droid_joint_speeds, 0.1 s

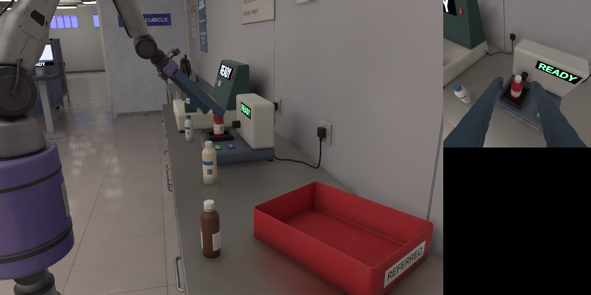R joints -25 29 127 -143 23 -21, 802 251 1078, 69 6 -72, 10 -100 1, 100. Torso joints 255. Camera 132 -1185 1399, 42 85 -30, 89 -45 -4

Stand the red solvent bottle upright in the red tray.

[0.05, 0.24, -0.10, -0.25, 0.11, 0.22, 0.47, 0.000]
